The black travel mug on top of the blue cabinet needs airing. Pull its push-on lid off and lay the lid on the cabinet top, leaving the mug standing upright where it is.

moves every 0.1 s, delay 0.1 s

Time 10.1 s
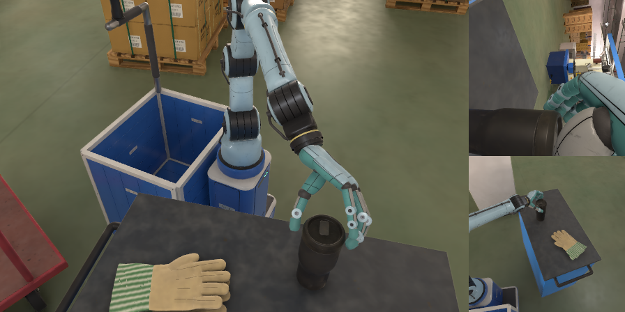C543 R544645356474568431591494460088t518502648i525608649m505609649r485609645l467610628e511598511

R499496499t500507500i500492500m500492500r500492500
R499499500t500510500i500495500m500495500r500490500
Rt500503500i500501500m500495500r500495500l500499500
Rt500499500i500499500m500499500r500496500l500498500
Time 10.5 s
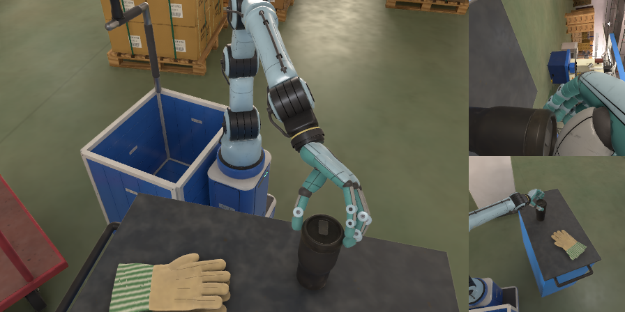C543 R544644355474568432591495460077t518508648i525603649m505603649r485602645l467602630e511598511

Rt500509500i500492500m500497500
R500498500t501522498i500486499m500494499
R500496500t501530496i500483499m500492499
R500490500
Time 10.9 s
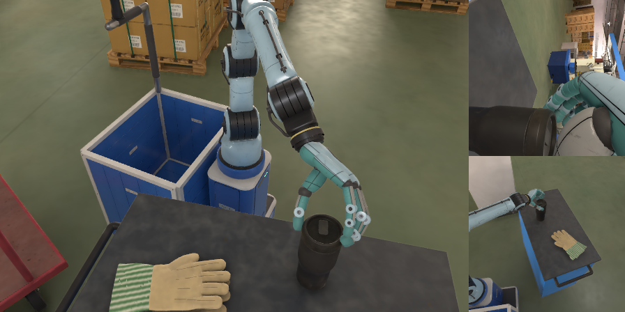C543 R544644355474568432591495460073t518511648i525603649m505601649r485598645l467600630e511598511

R499486501t502529496i499480499m500489499r500497500l500498500
R499482501t502526497i499481499m500490499r500496500l500497500
R500481501t502523497i499482499
R500485500t501521498i499484499m501492499
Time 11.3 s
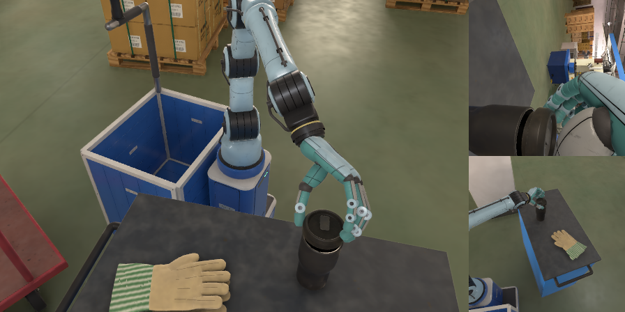C543 R543640355474568432591495460072t518512648i525603649m504600649r485595645l467597630e511597511

Rt501520498i499485499
Rt501519498m501493499
hold
hold
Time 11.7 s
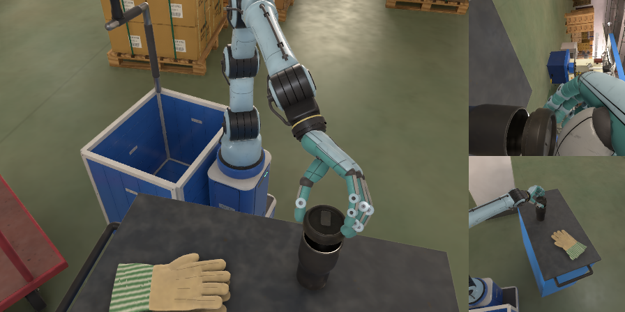C543 R543637355474568432591495460073t518511648i525602649m505600649r485594645l467597630e511597511

Rt501519498i499487499m500494499
R498500501i499487500
R491498506t501518499
R480497513
R466497522
R455499529
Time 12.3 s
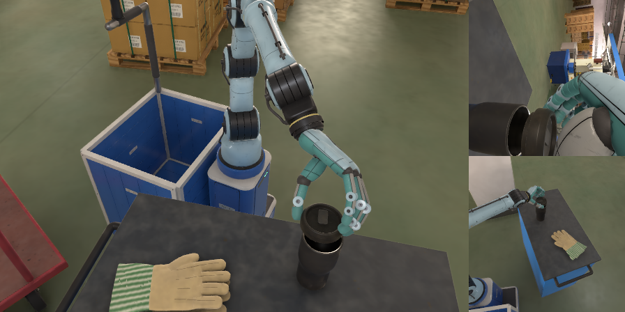C543 R540636357474568432591495460073t518510648i525602649m504600649r485594645l467597630e510597515

R448506533t502520498
R447514535
R450527532
R456539528
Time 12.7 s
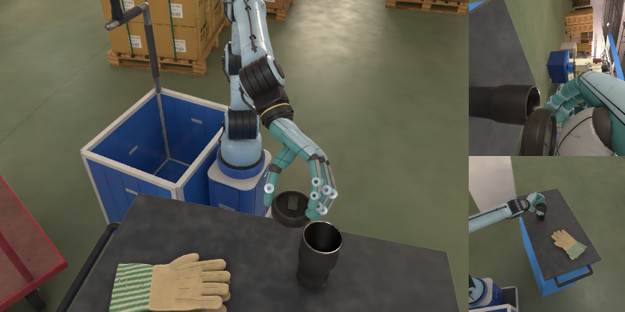C543 R525638367474568431592494460073t519511648i525602649m504600649r485594645l467597630e508597526

R465551523
R473558517
R481563512e501508504
R487565509
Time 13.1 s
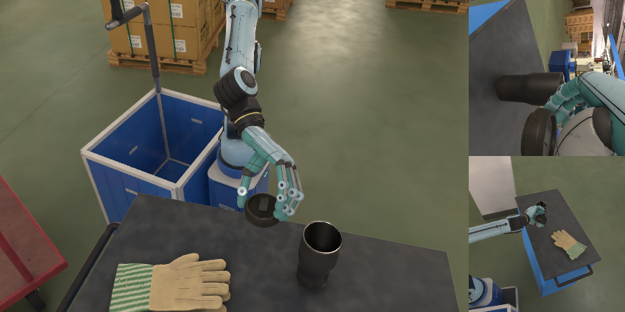C543 R515651374474568431592494460073t519511648i525602649m504600649r485594645l467597630e508600530

R491562506
R494556504t500519498
R497545502
R499535501
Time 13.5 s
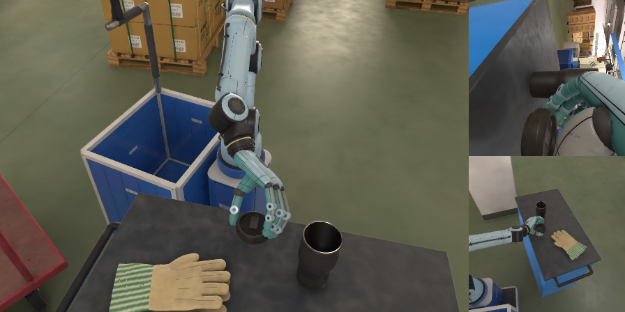C543 R512672376474568431591495460073t519511648i525602649m504600649r485594645l467597630e508604529

R500524501
R500516501
R500509501
hold
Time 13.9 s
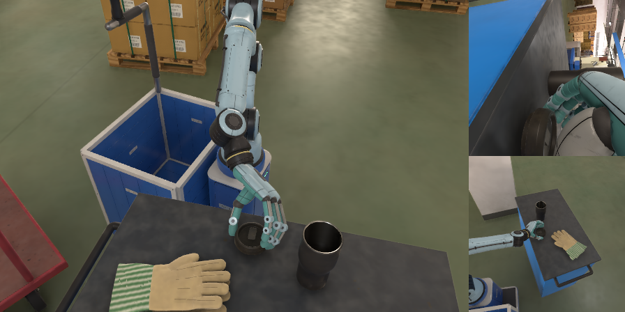C543 R512679376474568432591495460073t518511648i525602649m504600649r485594645l467597630e508606528

R500501500
Rt501518499
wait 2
R500500500t500509500i500494500m500497500
R500501500t500501500i500501500m500500501
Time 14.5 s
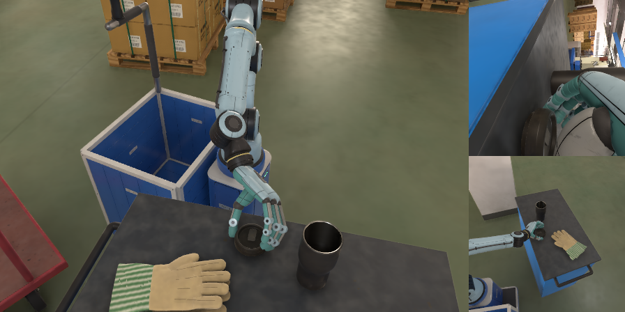C543 R512680376474568432591495460073t518510648i525602649m504600649r485594645l467597630e508606528

Rt500499500m500501500r500501500l500501500
Ri500501500
Ri500501500m500501499r500502500l500502500
R500498500t500499500m500502500r500502500l500502500
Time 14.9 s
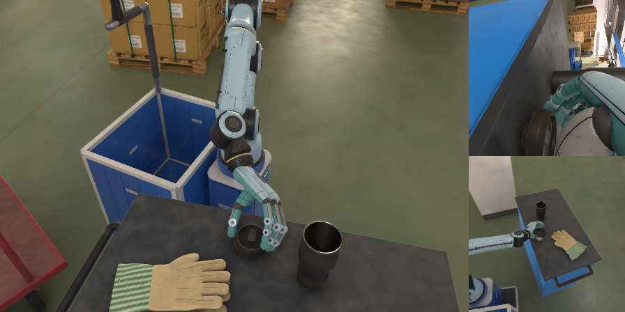C543 R512680376474568432591495460076t518508648i525604649m504601649r485595645l467597630e508606528

R500491501t500495500i500505500m500506500r500506500l500505500
R500482502t500491500i500508500m500508500r500512500l501509499
R499468507t500490500i500511500m500510500r500517500l501512498
R499457513t500491500i500509500m501509500r500515500l501511497
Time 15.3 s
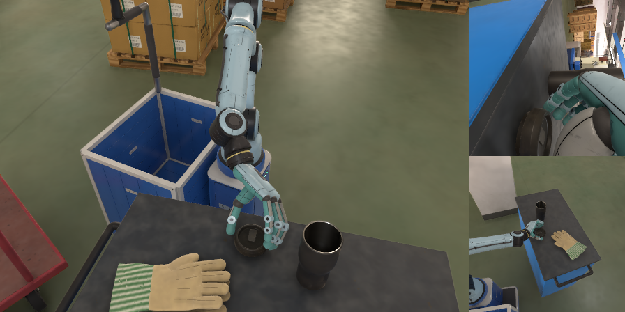C543 R512677376474568432591495460089t518502648i525611649m504608649r485604645l467605630e508605528

R498452520t500495500i500505500l499509497
R498453525i499500500l499505498
R498461526i500498500m500501500
R499471524i500498500
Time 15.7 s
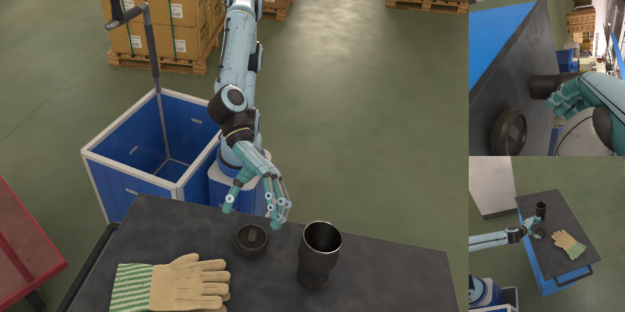C543 R511662383474568431591495460103t518495648i525616649m505615649r485616645l467616626e509602538

R499482516
hold
hold
hold
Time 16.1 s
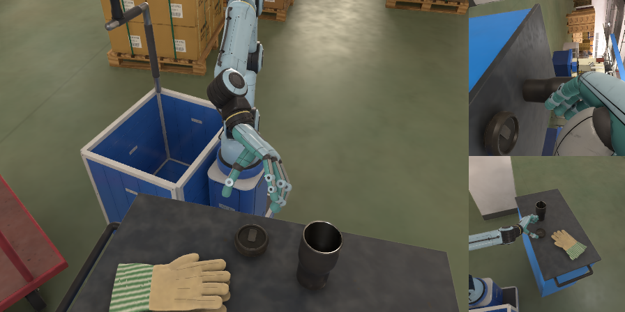C543 R511658387474568432591495460102t518495648i525615649m505615649r485616645l467616626e510601543

hold
hold
hold
hold
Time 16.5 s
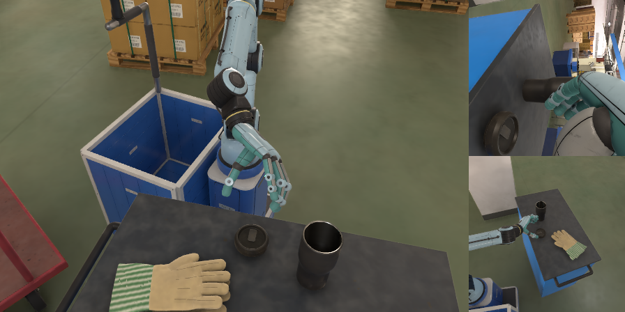C543 R511658387474568432591495460102t518495648i525615649m505615649r485616645l467616626e510601543

hold
hold
hold
hold
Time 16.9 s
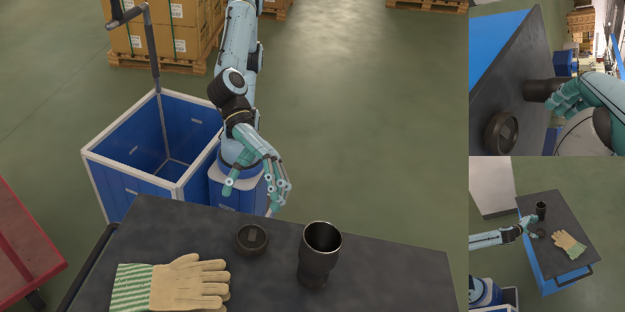C543 R511658387474568432591495460102t518495648i525615649m505615649r485616645l467616626e510601543

done
